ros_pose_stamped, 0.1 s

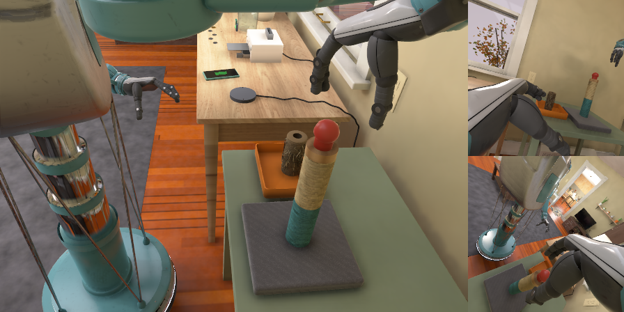R 368 -506 462, 0 1 -100, -8 100 1, 81, tips 15 -1 125, 21 94 126, 4 94 126. L 273 66 156, 5 -93 -36, -93 9 -36, 96, tips 15 12 123, 21 -106 124, 4 -106 125. Base. Camera 57 -758 674, 39 66 -64, 88 -48 4
right_pose: {position: {x: 0.3676, y: -0.5056, z: 0.4621}, orientation: {x: -0.041, y: 0.999, z: 0.004, w: 0.002}}
right_gripper: {position: 0.0806}
right_thumb: {thumb_x: 0.0145, thumb_y: -0.0014, thumb_z: 0.1247}
right_index: {index_x: 0.0208, index_y: 0.0941, index_z: 0.1257}
right_middle: {middle_x: 0.0042, middle_y: 0.0944, middle_z: 0.1256}
left_pose: {position: {x: 0.2732, y: 0.0659, z: 0.1561}, orientation: {x: 0.475, y: -0.675, z: 0.478, w: 0.301}}
left_gripper: {position: 0.0960}
left_thumb: {thumb_x: 0.0151, thumb_y: 0.0119, thumb_z: 0.1231}
left_index: {index_x: 0.0212, index_y: -0.1056, index_z: 0.1243}
left_middle: {middle_x: 0.0041, middle_y: -0.1061, middle_z: 0.1253}
base: {forward: 0.0000, left: 0.0000, turn_left: 0.000}

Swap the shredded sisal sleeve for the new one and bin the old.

finished: true
